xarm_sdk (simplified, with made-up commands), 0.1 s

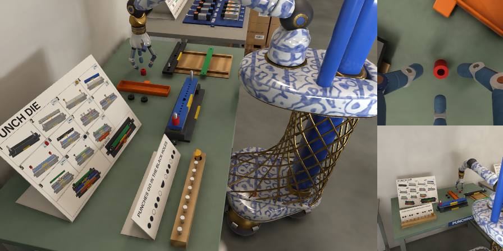R 660 -33 877, 0 0 -100, 100 -1 0, 52, tips 0 -34 147, 30 17 146, -29 17 147. Base. Camera 227 1063 1530, 15 -73 -66, -98 -20 0
arm.set_servo_cartesian([660.4, -32.9, 877.1, 179.8, 0.0, 89.7])
arm.set_gripper_position(311)
arm.move_thumb(0.0, -33.9, 146.5)
arm.move_index(29.7, 17.2, 146.5)
arm.move_middle(-29.2, 17.0, 146.8)
base.move(0.0, 0.0, 0.0)

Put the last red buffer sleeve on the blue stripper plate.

arm.set_servo_cartesian([660.5, -32.5, 874.7, 179.7, 0.0, 89.6])
arm.set_gripper_position(305)
arm.move_thumb(0.0, -32.4, 146.5)
arm.move_index(28.6, 16.7, 146.5)
arm.move_middle(-27.8, 16.0, 146.8)
